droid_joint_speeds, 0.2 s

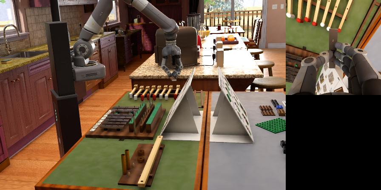R joints 25 27 -6 104 -12 57 -29, 521 -269 196, 0 0 -100, 95 -32 0, 3, tips 0 -13 176, 30 12 179, 0 13 178, -30 14 177. Torso joints 788. Base. Camera -430 -1982 627, 38 88 -27, 91 -41 -6

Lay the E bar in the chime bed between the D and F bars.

[0.23, -0.31, 0.12, 0.46, -0.02, -0.21, -0.72, 1.00, 0.000, 0.000, 0.000, 0.000, 0.000, 0.000, 0.000, 0.000, 0.000, 0.000, 0.000, 0.000, 0.000, 0.000, 0.000, 0.00]
